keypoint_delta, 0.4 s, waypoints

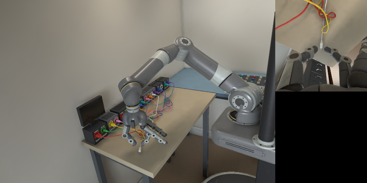R -73 597 782, 0 100 0, 99 0 -11, 20, tips 0 -23 176, 30 124 157, 0 21 178, -30 125 157. Base. Camera 653, -5 40 92, 99 13 0

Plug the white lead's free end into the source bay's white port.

R502534503495500500504500498t500501500i500501500m500500500r500500500
